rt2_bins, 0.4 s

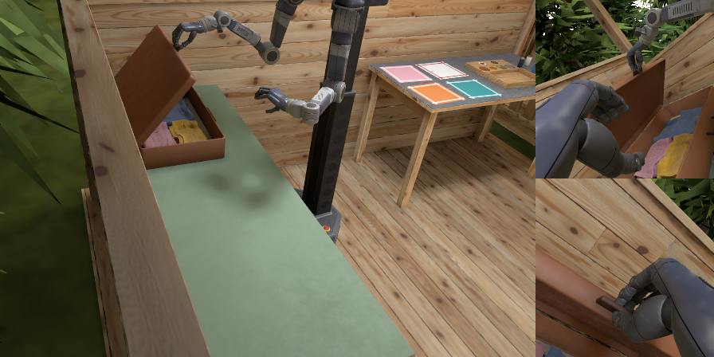R 620 -260 427, 56 -4 -83, 83 -7 56, 3, tips 16 37 124, 21 56 125, 4 56 125, -12 56 121, -28 53 110. L 409 195 323, 32 -70 -64, -27 58 -77, 55, tips 15 -12 124, 21 -82 125, 4 -82 125, -12 -82 121, -27 -81 111. Base. Camera 1275 1700 1165, -43 -70 -58, -88 47 9

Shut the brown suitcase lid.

0 132 129 128 128 128 128 255 128 128 128 128 128 128 128 128 128 128 128 128 128 128 128 128 128 128 128 128 128 107 128 128 128 128 128 128 128 128 128 128 128 128 128 128 128 123 128 128
